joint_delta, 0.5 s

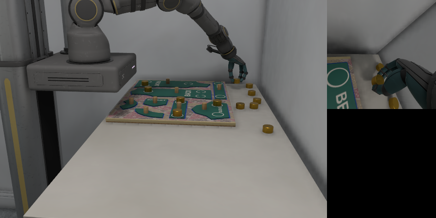R joints -18 74 35 60 105 -26 -129, 563 372 45, 0 -1 -100, 86 51 0, 24, tips 12 22 105, 18 58 106, 4 58 105. Torso joints 566. Base. Camera 423 -1047 365, -11 94 -31, 99 12 0

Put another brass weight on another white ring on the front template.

R488403469630456512623485t501513497i499491497m500496499 B500500500
